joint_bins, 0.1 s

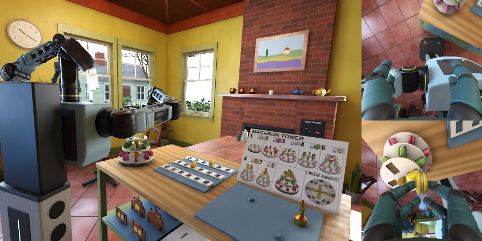R joints 99 24 -81 71 -66 104 5, 490 -69 245, -26 22 -94, -66 -75 0, 18, tips 19 -17 131, 19 17 131, -19 10 129, -19 -10 129. L joints 170 52 -98 114 -18 116 -13, 179 182 453, 0 0 -100, 0 -100 0, 112, tips 19 66 131, 19 -66 131, -19 -66 131, -19 66 131. Torso joints 623. Base. Camera -514 -678 451, 93 34 -14, 35 -94 3

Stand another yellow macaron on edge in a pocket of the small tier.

130 116 122 122 131 128 112 8 128 128 128 128 128 128 128 128 128 128 128 128 128 129 128 130 128 127 128 255 128 128 128 128 128 128 128 128 128 128 128 128 130 128 128 128
